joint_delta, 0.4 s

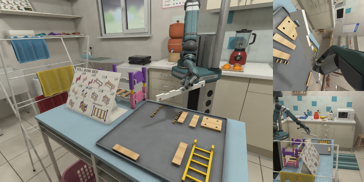R joints -51 12 126 -7 -58, 406 398 209, 64 -1 -77, -7 99 -7, 0, tips 16 38 124, 16 56 125, 7 44 66. Torso joints 637. Base. Camera 850 930 462, -32 -87 -37, -93 36 -4

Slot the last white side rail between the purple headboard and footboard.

R592394533584530500t501511497i501490496m500500500 B500500500
